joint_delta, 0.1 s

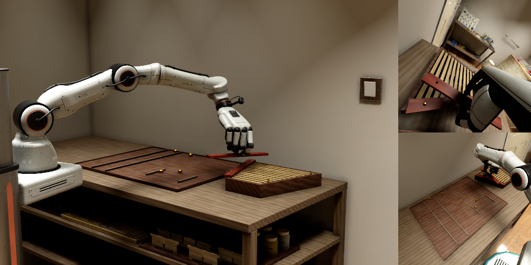R joints 32 63 41 -66 94 67, 633 -523 925, -3 1 -100, -49 -87 0, 13, tips 24 41 155, 25 88 157, 9 63 89, -14 61 80, -32 59 73. Torso joints 530. Base. Camera -1377 -1425 1414, 87 47 -18, 47 -88 0

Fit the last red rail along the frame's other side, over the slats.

R500500499500500499487t501507497i501493497m500500500r500500500l501500500 B500496500
